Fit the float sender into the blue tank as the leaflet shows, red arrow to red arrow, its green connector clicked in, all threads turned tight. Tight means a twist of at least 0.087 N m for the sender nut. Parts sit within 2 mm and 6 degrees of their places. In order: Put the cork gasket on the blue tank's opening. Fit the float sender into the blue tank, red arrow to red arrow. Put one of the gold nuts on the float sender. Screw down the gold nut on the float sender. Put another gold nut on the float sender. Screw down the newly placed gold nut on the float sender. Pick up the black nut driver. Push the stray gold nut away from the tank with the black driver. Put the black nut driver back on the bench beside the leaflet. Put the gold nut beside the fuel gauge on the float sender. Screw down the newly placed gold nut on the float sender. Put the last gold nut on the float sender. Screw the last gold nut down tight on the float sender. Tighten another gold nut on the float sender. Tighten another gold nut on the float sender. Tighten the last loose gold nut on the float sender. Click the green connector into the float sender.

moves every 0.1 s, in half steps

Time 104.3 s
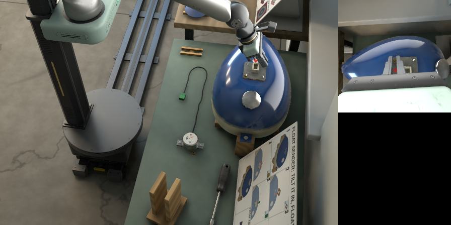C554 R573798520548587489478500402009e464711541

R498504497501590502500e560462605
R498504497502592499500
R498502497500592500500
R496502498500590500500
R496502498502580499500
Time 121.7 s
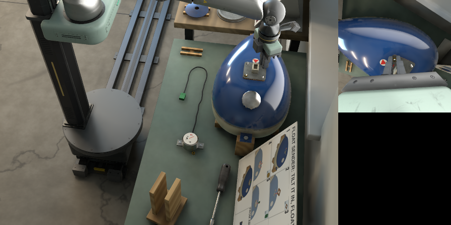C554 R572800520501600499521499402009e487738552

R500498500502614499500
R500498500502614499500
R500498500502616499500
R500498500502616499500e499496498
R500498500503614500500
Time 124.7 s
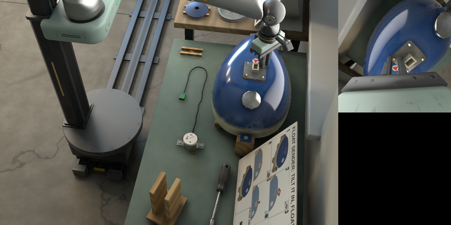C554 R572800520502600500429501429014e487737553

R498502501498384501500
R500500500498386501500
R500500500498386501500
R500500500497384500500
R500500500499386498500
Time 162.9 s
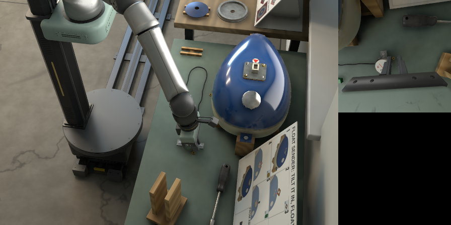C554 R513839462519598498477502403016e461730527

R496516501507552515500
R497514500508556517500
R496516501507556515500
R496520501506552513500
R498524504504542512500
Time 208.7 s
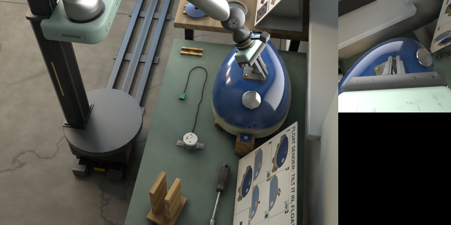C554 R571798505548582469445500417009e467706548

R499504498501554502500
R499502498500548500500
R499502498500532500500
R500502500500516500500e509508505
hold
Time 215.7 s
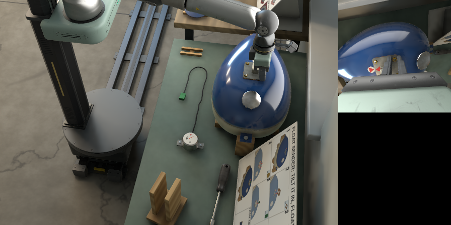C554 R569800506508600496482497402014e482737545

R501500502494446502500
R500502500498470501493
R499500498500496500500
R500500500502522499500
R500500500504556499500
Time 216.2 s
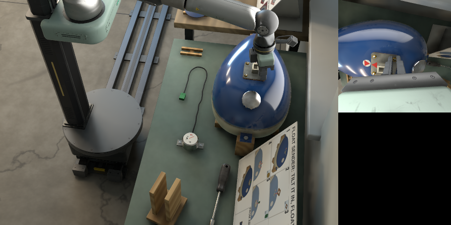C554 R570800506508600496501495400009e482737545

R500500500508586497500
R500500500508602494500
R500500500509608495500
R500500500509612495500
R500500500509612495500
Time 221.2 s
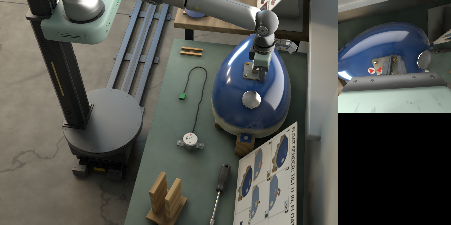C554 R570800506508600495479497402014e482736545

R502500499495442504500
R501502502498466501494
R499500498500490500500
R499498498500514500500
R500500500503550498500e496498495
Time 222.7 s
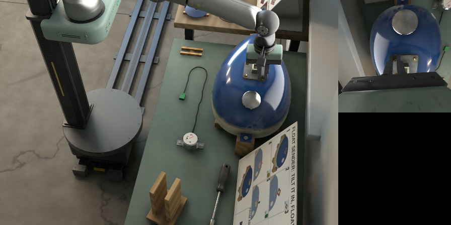C554 R570800506508600495402508520009e484736548

R500498500502508499500
R500498500497466500500
R500500500494428502500
R501502502494408505500e494510492
R500502500491400505500
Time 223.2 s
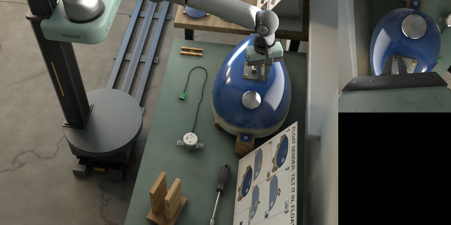C554 R570800506508600496402507479014e483736547

R499500498491400505500
R500500500491398505500
R501502502492398506500
R499500498492400506500
R500500500492406503500
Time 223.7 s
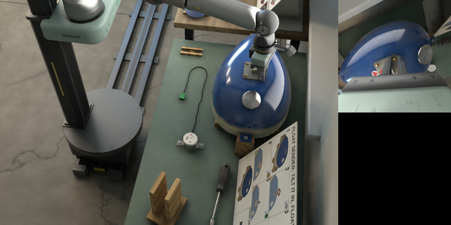C554 R570800506508600495462499407014e483737546

R500500500492416503500
R500498500495440504500
R500502500497466502494
R500502500500492500500
R500498500502516499500
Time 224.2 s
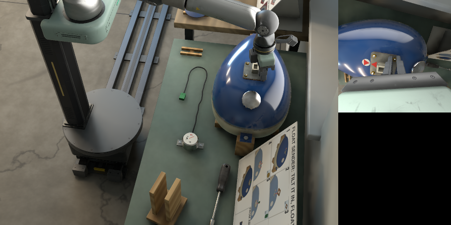C554 R570800506508600496508495400010e482737545

R500500500503550498500
R500500500506582495497e500498497
R500500500509600495500
R500500500509608495500
R500498500509610495500
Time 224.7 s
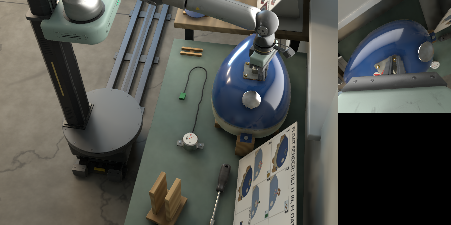C554 R570800506508600495437501423009e483737546

R500498500509610495500
R500498500509610495500
R500498500508608494500
R500498500506586495500
R500498500505560496500
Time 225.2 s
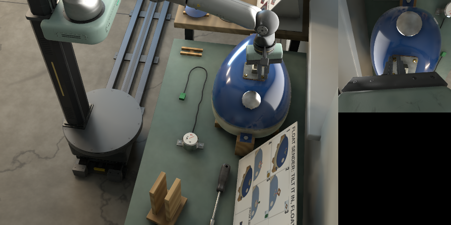C554 R570800506508600495401508510009e484736548

R500498500503532498500
R500498500502510499500
hold
hold
hold
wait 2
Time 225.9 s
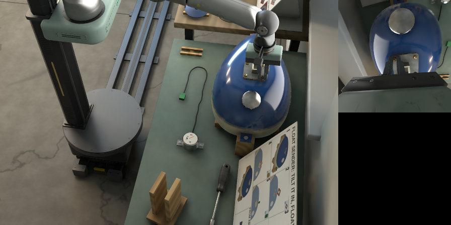C554 R570800506508600496403509525009e484736548

R500496500
hold
hold
R500496500499504498505
R500496500499500498500
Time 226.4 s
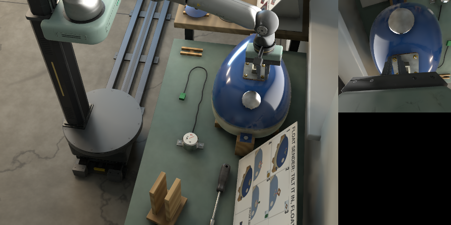C554 R570800506508600495404509526014e483735548

R500498500498464501500
R500502500495428504500e497508490
R500502500491408505500
R499500498491402505500
R501502502492400506500
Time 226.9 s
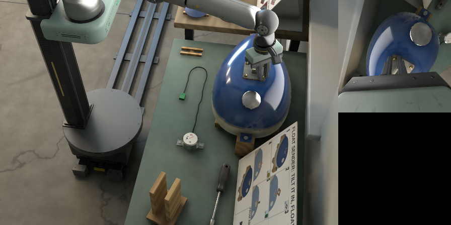C554 R570800506508600495412505452014e483736546

R500502500492398506500
R500500500492398503500
R500500500492400503500
R500500500492406503500
R500500500492416503500
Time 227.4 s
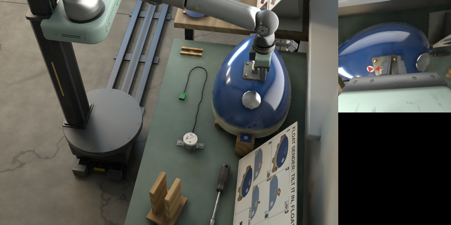C554 R570800506509600496487497401014e482736545

R500500500495440504500
R500500500497466502494
R500500500498492501500
R499498498500516500500
R499500498503550498500e496500495
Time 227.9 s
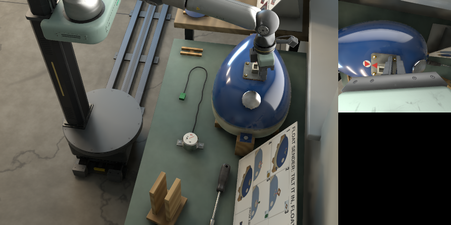C554 R570800506508600495498495400010e482737546

R500500500506582495497
R500500500509600495500
R498500501509608495500
R498500501509610495500
R498498501509610495500
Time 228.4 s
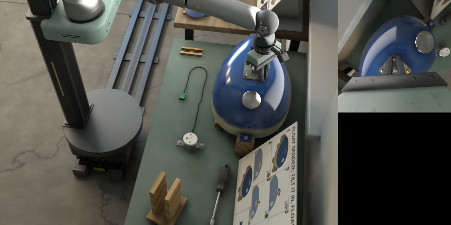C554 R570800506508600495416504447009e483736546

R500498500509610495500
R500498500509606495500
R500498500506586495500
R500498500505562496505
R500498500503536498500
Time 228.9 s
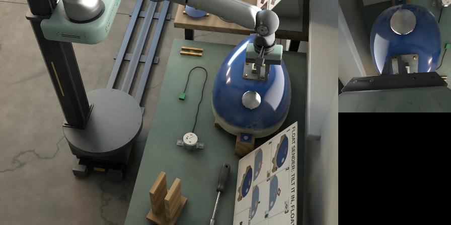C554 R569800506508600495403509524014e484736548

R501500502502508499500
R501500502498466501500
R500502500494428502500
R500500500492408503500e494502489
R499498498491400505500
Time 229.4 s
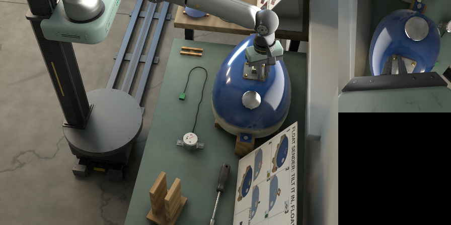C554 R570800506508600495405507470014e483736547

R499502498491398505500
R498500501491398505500
R501500502492398506500
R502500499492400506500
R500502500492406503500
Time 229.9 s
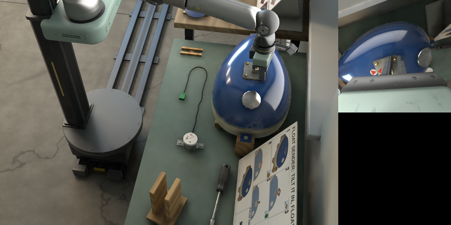C554 R570800506508600496471498404014e483737546

R497500500492418503500
R500500500495440504500
R503500500497466502494
R500500500500492500500
R499498498502516499500
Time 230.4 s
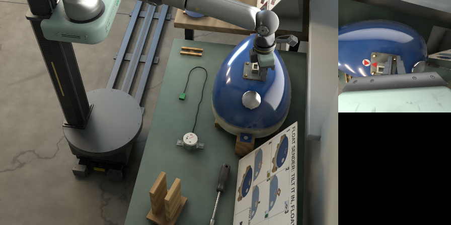C554 R570800506508600496506495400010e482737545

R499500498503550498500
R500500500505580496497e499498498
R500500500509600495500
R500500500509608495500
R500500500509610495500
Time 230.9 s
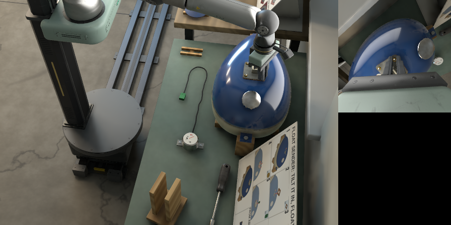C554 R570800506508600495429502430009e483737546

R500498500509610495500
R500498500509610495500
R500498500508606494500
R500498500506586495500
R500498500505562496505
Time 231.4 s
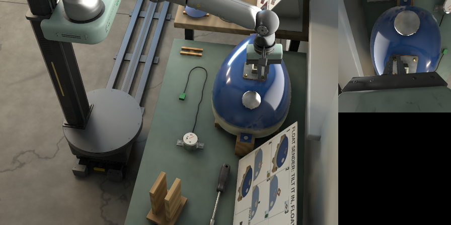C554 R569800506508600495402508516009e484736548

R500498500503536498500
R500498500502508499500
R501502502498466501500
R500502500494428502500
R500500500492408503500
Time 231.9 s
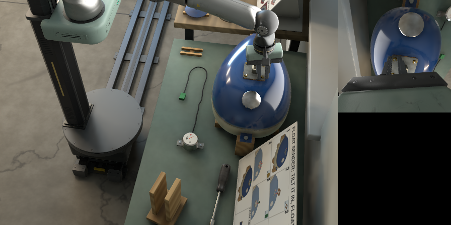C554 R570800506508600495401508489014e483735547

R500500500491400505500e495504491
R500502500491398505500
R499500498492398506500
R500500500492398506500
R501502502491400505500
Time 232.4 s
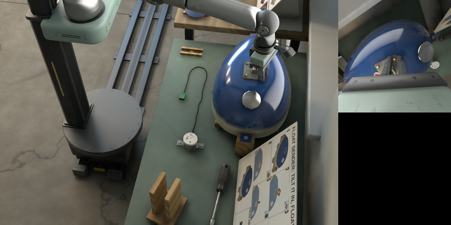C554 R570800506508600496454500411014e483737546

R498500501492406503500
R500498500492418503500
R500500500495442504500
R500500500497466502494
R500500500500490500500
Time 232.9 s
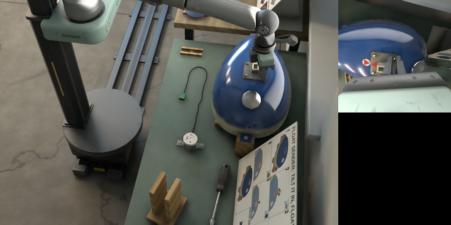C554 R570800506508600495509494401010e482737545

R500500500502514499500
R500500500503550498500
R500502500508582497497e500502500
R500502500509600495500
R500500500509608495500
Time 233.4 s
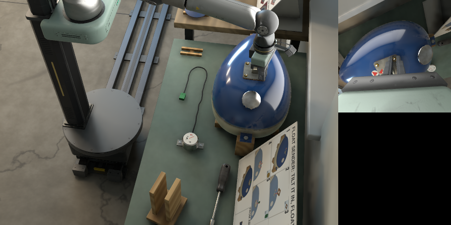C554 R570800506508600495445501416009e482737546

R500500500509610495500
R500500500509610495500
R500500500509610495500
R500500500508608494500
R500500500506586495500
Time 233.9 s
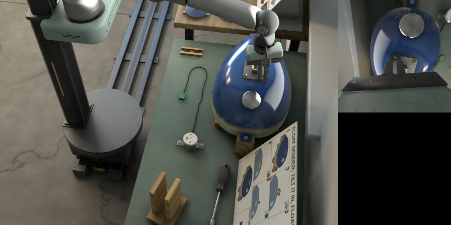C554 R570800506508600495400508504009e483735548

R500500500505560496500
R500500500503532498500e498500494
R500500500502510499500
hold
hold
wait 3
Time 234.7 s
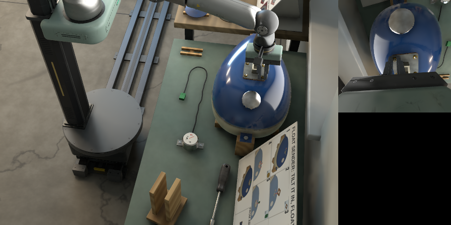C554 R569800506508600495403509525009e483735547

R500502500
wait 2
R500502500500502500505
R500502500500498500500
R500500500498466501500
R502500499494428502500
R502500499492408503500
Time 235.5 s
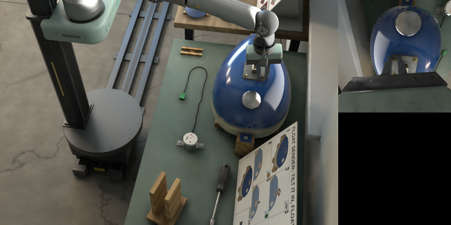C554 R570800506508600496400508498014e483736547

R500500500491402505500
R500500500491400505500
R500500500491398505500
R500500500491398505500
R500500500492400506500
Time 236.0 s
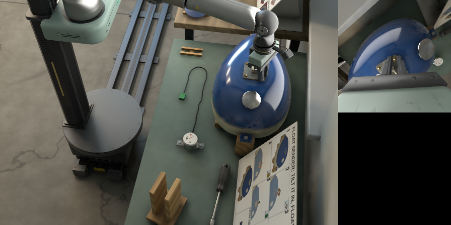C554 R570800506508600495445501416014e482736546

R500500500494406505500
R501500502492418503500
R500500500494440502500
R500500500497464502494e498508494
R500502500500492500500
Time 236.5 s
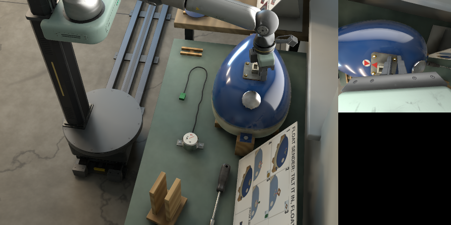C554 R570800506508600495509495401013e482737545

R499500498502516499500
R500500500504550499500
R500500500506582498500
R500500500508600497497
R500500500508608494500
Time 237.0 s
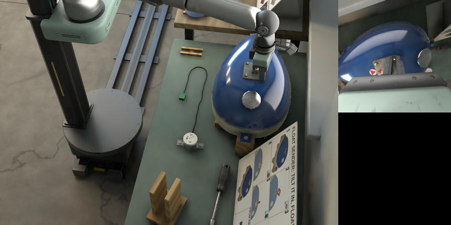C554 R570800506508600495454499411009e483737546

R500500500508610494500
R500500500509610495500
R500498500511610494500
R500498500509606493500
R500498500506586495500
